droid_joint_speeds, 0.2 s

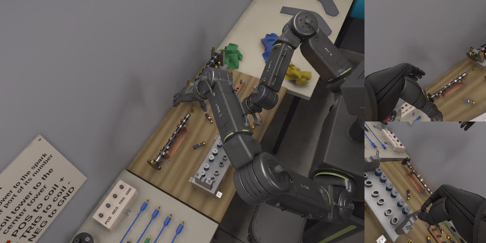R joints 122 25 -110 125 72 -69 94, 441 -9 197, 0 -1 -100, 98 19 0, 1, tips 12 29 104, 13 48 105, 6 37 53, -8 34 48, -18 34 43. L joints 140 24 -119 87 104 -68 57, 565 86 374, 0 0 -100, -100 0 0, 81, tips 13 10 103, 18 -89 104, 3 -90 105, -11 -90 102, -24 -88 86. Torso joints 697. Base. Camera 275 560 1108, 33 -45 -83, -88 -46 -10

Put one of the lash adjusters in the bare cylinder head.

[-0.15, -0.60, -0.17, -0.16, -0.25, 0.06, 0.53, 1.00, 0.000, 0.000, 0.000, 0.000, 0.000, 0.000, 0.000, 0.000, 0.000, 0.000, 0.000, 0.000, 0.000, 0.000, 0.000, -0.01, -0.01, 0.00, -0.01, 0.00, 0.00, 0.00, 0.00, 0.000, 0.000, 0.000, 0.000, 0.000, 0.000, 0.000, 0.000, 0.000, 0.000, 0.000, 0.000, 0.000, 0.000, 0.000, 0.000, 0.000, 0.000, 0.00]
